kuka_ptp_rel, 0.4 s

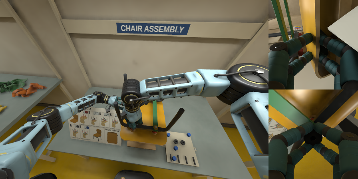R joints 103 12 -100 109 -80 79 55, 345 34 1067, 0 0 -100, -77 -64 1, 0, tips 20 -7 129, 19 9 130, -19 7 129, -19 -8 130. L joints 56 36 -82 55 -19 73 61, 511 88 979, -11 -98 -17, 10 16 -98, 1, tips 18 10 130, 19 -7 130, -19 -7 131, -19 11 130. Torso joints 799. Base. Camera 137 8 1503, 72 6 -70, 8 -100 0

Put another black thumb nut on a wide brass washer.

R: PTP_REL {A1 -0.28, A2 -0.11, A3 -0.22, A4 -0.16, A5 -0.27, A6 -0.20, A7 0.19}
R: GRIP(0.2)
R: SET_thumb({thumb_x -0.2, thumb_y 6.9, thumb_z -3.3})
R: SET_index({index_x 0.0, index_y -8.9, index_z -4.9})
R: SET_middle({middle_x 0.0, middle_y -8.9, middle_z -5.5})
R: SET_ring({ring_x 0.0, ring_y 8.7, ring_z -5.5})
L: PTP_REL {A1 0.02, A2 -0.09, A3 0.00, A4 -0.16, A5 0.00, A6 0.07, A7 0.01}
L: GRIP(0.0)
